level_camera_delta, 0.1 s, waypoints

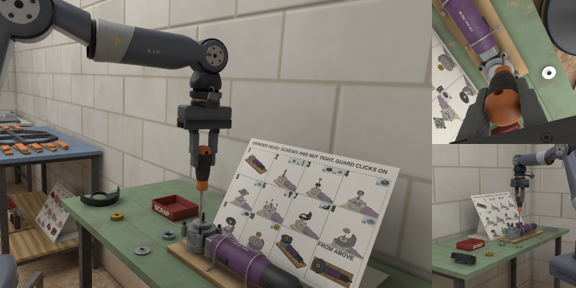R -20 162 708, 1 100 0, -88 1 -48, 31. Camera 411, 1 17 98, 100 -6 0

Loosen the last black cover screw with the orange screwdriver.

R500503500499417500469
